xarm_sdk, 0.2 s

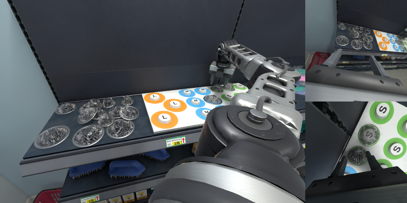R 120 -829 1068, -2 -31 -95, -100 9 -1, 58. L 374 -6 1247, 38 -73 -57, -84 -53 12, 83. Base. Head -58 33. Camera 87 -76 1373, 45 -71 -54, -85 -53 0
right.set_servo_cartesian([120.1, -828.7, 1068.4, -179.4, -18.0, -95.2])
right.set_gripper_position(446)
left.set_servo_cartesian([373.9, -5.6, 1246.7, 168.1, -54.5, -48.2])
left.set_gripper_position(643)
base.move(0.0, 0.0, 0.0)
head.move(-57.9, 33.0)

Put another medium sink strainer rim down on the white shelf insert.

right.set_servo_cartesian([143.2, -790.7, 1091.5, -179.3, -17.3, -92.3])
left.set_servo_cartesian([373.9, -4.9, 1246.7, 168.1, -54.5, -48.2])
